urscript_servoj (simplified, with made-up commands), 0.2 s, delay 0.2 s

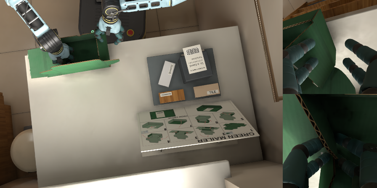R joints 25 24 -48 87 32 -85 -62, 450 -139 818, 7 1 -100, -22 97 -1, 0, tips 19 -1 130, 19 13 128, -19 8 129, -19 -6 128. L joints 52 39 -86 120 41 -79 -14, 377 66 917, 25 -12 -96, 13 99 -9, 46, tips 19 31 131, 19 -31 131, -19 -29 131, -19 31 131. Torso joints 811. Base. Camera 752 208 2134, -12 0 -99, -3 100 0
right: servoj([0.4323, 0.4157, -0.8314, 1.5158, 0.5555, -1.4810, -1.0815])
right: rq_move(255)
right: set_thumb([0.019, -0.001, 0.130])
right: set_index([0.019, 0.013, 0.128])
right: set_middle([-0.019, 0.008, 0.129])
right: set_ring([-0.019, -0.006, 0.128])
left: servoj([0.9023, 0.6811, -1.4959, 2.1017, 0.7132, -1.3772, -0.2480])
left: rq_move(151)
left: set_thumb([0.019, 0.031, 0.131])
left: set_index([0.019, -0.031, 0.131])
left: set_middle([-0.019, -0.029, 0.131])
left: set_ring([-0.019, 0.031, 0.131])
set_torso([0.811])
set_base([0.000, 0.000, 0.0000])

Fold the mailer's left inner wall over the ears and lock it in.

right: servoj([0.4223, 0.4094, -0.8359, 1.4884, 0.5490, -1.4451, -1.0835])
right: set_thumb([0.020, 0.009, 0.126])
right: set_index([0.019, -0.004, 0.120])
right: set_middle([-0.019, -0.004, 0.123])
right: set_ring([-0.019, 0.004, 0.123])
left: servoj([0.9053, 0.6663, -1.4858, 2.0809, 0.7350, -1.3754, -0.2522])
left: set_thumb([0.019, 0.031, 0.130])
left: set_index([0.019, -0.030, 0.131])
left: set_middle([-0.019, -0.034, 0.131])
left: set_ring([-0.019, 0.032, 0.131])
set_torso([0.810])
set_base([0.000, 0.000, -0.0001])
